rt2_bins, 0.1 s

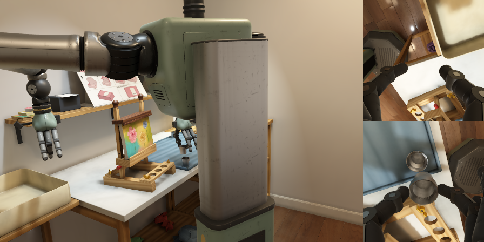R 519 -201 126, 1 0 -100, -98 -18 -1, 37, tips 0 -28 144, 23 78 145, 0 26 146, -23 78 145. L 420 420 250, 0 0 -100, 100 0 0, 44, tips 0 32 145, 23 -102 130, 0 -30 146, -23 -102 130. Base. Camera -710 503 560, 85 -48 -21, -51 -86 -6

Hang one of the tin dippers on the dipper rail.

0 118 147 131 128 128 119 210 128 128 128 128 128 128 128 128 128 128 128 128 128 128 128 128 128 128 167 128 128 128 128 128 128 128 128 128 128 128 128 128 128 128
